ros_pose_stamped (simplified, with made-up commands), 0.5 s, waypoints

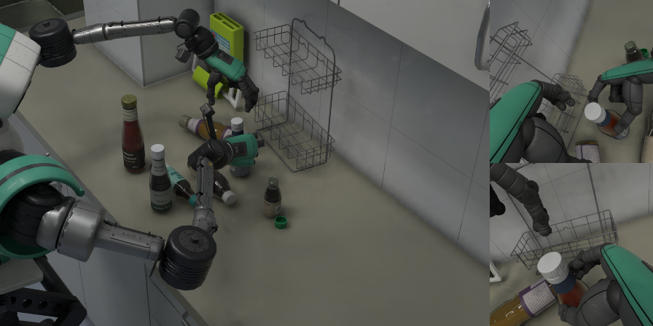R 638 -38 97, 33 75 -57, 92 -40 0, 36, tips 12 26 124, 24 74 125, 7 80 125, -10 43 56, -22 42 51. L 645 1 190, 1 -1 -100, -65 76 -1, 78, tips 15 -1 124, 23 -93 126, 6 -95 125, -10 -41 64, -22 -40 57. Camera -303 -1362 1287, 47 64 -61, 81 -58 1
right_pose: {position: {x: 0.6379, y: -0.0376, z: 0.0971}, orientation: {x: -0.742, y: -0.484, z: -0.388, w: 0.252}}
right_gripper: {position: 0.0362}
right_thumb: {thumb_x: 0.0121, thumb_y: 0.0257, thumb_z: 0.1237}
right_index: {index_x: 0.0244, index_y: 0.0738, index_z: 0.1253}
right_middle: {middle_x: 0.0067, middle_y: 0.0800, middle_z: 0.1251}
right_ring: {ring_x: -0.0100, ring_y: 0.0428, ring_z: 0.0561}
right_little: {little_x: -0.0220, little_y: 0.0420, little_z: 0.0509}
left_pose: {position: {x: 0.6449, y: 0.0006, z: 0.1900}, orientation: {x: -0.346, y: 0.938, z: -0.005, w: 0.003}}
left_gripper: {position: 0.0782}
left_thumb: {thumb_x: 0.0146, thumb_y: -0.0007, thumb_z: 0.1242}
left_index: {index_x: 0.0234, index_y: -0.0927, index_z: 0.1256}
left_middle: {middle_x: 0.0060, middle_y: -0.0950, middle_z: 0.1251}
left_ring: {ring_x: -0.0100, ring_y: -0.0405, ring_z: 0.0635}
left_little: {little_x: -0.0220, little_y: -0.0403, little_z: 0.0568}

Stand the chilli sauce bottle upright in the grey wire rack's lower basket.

right_pose: {position: {x: 0.6376, y: -0.0363, z: 0.1062}, orientation: {x: -0.743, y: -0.485, z: -0.387, w: 0.253}}
right_gripper: {position: 0.0211}
right_thumb: {thumb_x: 0.0169, thumb_y: 0.0648, thumb_z: 0.1057}
right_index: {index_x: 0.0209, index_y: 0.0516, index_z: 0.1192}
right_middle: {middle_x: 0.0054, middle_y: 0.0576, middle_z: 0.1188}
right_ring: {ring_x: -0.0101, ring_y: 0.0431, ring_z: 0.0561}
right_little: {little_x: -0.0216, little_y: 0.0421, little_z: 0.0508}
left_pose: {position: {x: 0.6628, y: 0.1095, z: 0.1529}, orientation: {x: -0.250, y: 0.968, z: 0.001, w: -0.002}}
left_gripper: {position: 0.0950}
left_thumb: {thumb_x: 0.0153, thumb_y: 0.0083, thumb_z: 0.1242}
left_index: {index_x: 0.0234, index_y: -0.1018, index_z: 0.1256}
left_middle: {middle_x: 0.0060, middle_y: -0.1030, middle_z: 0.1251}
left_ring: {ring_x: -0.0100, ring_y: -0.0402, ring_z: 0.0662}
left_little: {little_x: -0.0209, little_y: -0.0391, little_z: 0.0593}
